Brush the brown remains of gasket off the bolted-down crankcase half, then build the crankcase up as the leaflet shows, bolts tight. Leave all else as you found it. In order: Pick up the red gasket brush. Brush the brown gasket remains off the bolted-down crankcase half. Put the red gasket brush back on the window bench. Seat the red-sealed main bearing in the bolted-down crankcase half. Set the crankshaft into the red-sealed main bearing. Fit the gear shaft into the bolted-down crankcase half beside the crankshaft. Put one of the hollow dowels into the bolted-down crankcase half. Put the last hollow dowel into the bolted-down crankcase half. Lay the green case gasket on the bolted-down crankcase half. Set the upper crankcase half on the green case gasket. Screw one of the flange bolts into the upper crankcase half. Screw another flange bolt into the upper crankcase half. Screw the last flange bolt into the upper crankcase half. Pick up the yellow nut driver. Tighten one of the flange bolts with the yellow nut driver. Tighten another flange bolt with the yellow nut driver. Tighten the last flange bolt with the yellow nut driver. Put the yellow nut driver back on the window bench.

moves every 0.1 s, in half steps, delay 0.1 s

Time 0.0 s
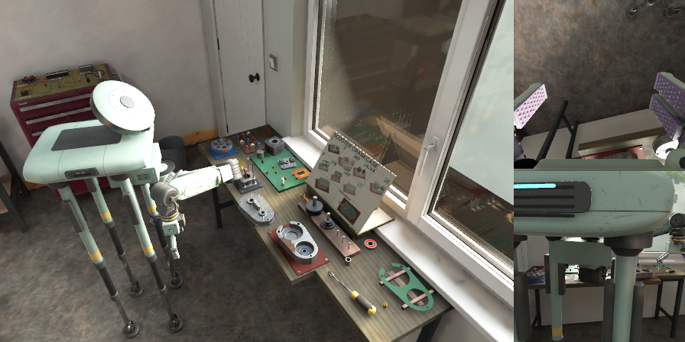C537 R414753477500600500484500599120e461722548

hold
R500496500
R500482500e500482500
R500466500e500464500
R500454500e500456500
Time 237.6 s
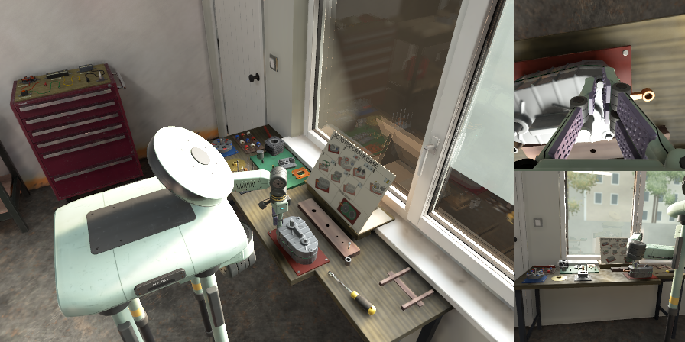C537 R512778525500600500469500595008e423731524

R500500503500388500500
R501500501500392500500
R501500501500390500500e498462491
R500500500500388500500
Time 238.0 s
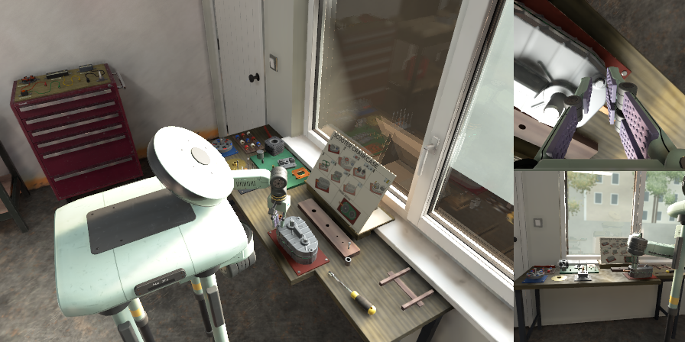C537 R512778526500600500406500533018e422725523

R499500501500390500500
R500500503501390499500
R501500501501390499500
R500498500499390499500
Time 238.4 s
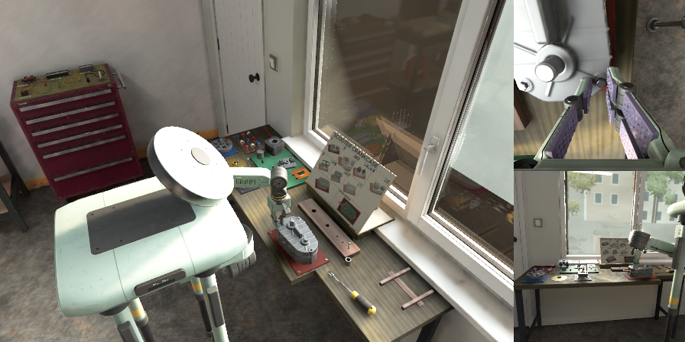C537 R512778526500600501413500451018e422716521

R499498501499392499500
R499500501500390500500
R499500501500392500500e497494497
R499500499501390499500
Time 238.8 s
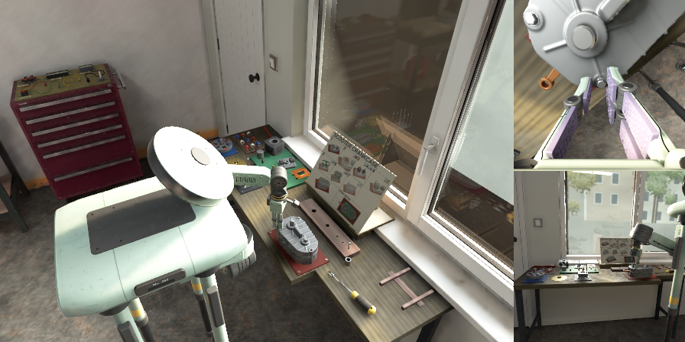C537 R512778526500600500478500403018e422708518

R499500499501390499500e496508501
R499500499500390500500e499506501
R500502500499390499500e499508501
R499500501500388500500e497504500
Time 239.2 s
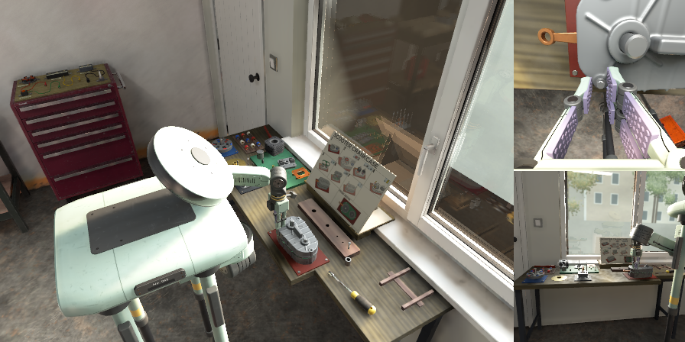C537 R511778526500600500557500418018e421709518

R499500499500388500490
R499500499500392500500e500500500
R499500499500406500500
R500502500500484500500e498514504
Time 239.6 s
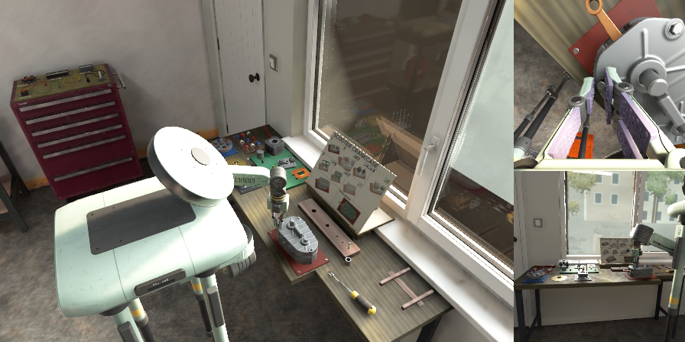C537 R511778526500600500599500486009e421709518

R499500501500566500500
R500500503500604500500
R500500503501614501500
R500500503501614501500e502520509
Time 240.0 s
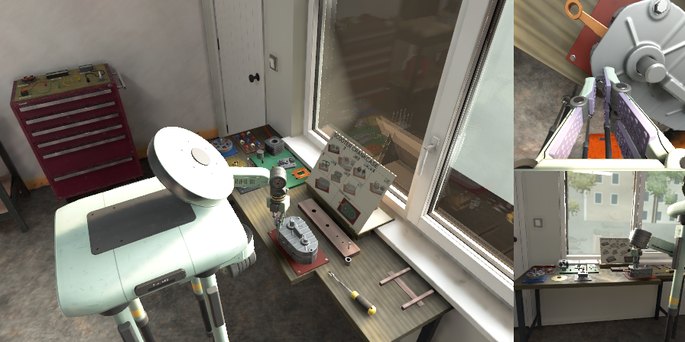C537 R511778526500600500582500443008e421714520

R500500503500612500500
R500500503500612500500
R500502503500614500500
R501502501500612500500
